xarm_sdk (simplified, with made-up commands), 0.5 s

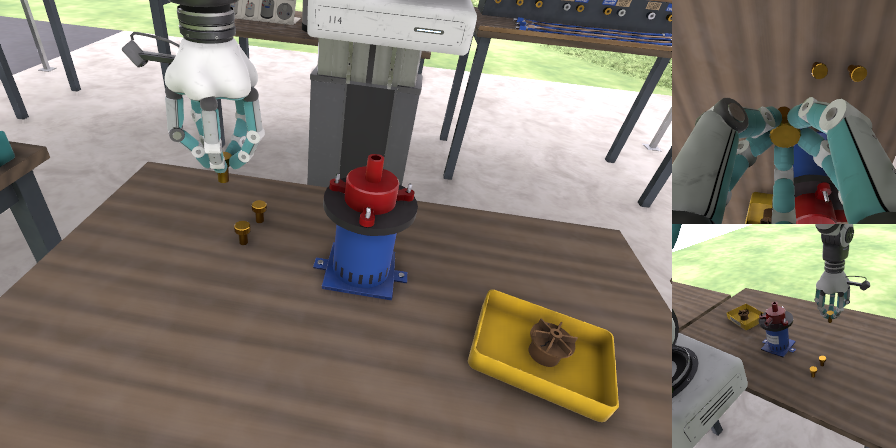R 585 -119 200, 0 0 -100, -57 82 0, 21, tips 0 -17 146, 18 -5 146, 12 15 147, -11 15 147, -16 -5 146. Base. Camera 1047 107 475, -79 -11 -60, -19 98 7
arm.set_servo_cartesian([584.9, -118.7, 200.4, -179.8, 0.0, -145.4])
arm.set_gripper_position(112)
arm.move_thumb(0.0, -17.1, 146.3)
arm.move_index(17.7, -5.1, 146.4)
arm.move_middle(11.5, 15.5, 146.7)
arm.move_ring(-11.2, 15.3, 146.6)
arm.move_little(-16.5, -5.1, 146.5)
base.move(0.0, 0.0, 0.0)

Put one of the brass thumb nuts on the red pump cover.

arm.set_servo_cartesian([542.5, -11.3, 251.4, -180.2, 0.0, -111.3])
arm.set_gripper_position(34)
arm.move_thumb(0.0, -1.3, 136.9)
arm.move_index(-4.3, -0.1, 131.4)
arm.move_middle(-3.5, -3.5, 131.7)
arm.move_ring(3.8, -2.7, 132.6)
arm.move_little(5.6, 2.3, 132.0)
base.move(-0.1, -0.1, 0.0)
